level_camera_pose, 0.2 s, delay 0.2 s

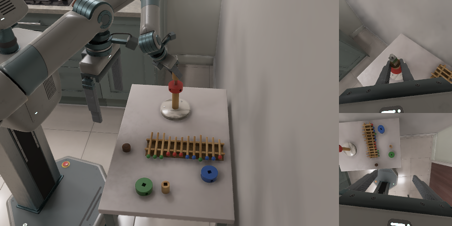R -170 599 674, 0 100 0, -30 0 -95, 128. L 28 861 1150, 40 84 38, 70 0 -72, 31. Base. Camera 1082, 0 69 72, 100 0 0
R458650419500600500470500405128 L507715538540584538570500428031 B500500500

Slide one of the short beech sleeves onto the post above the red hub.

L507724537539584537570499428054
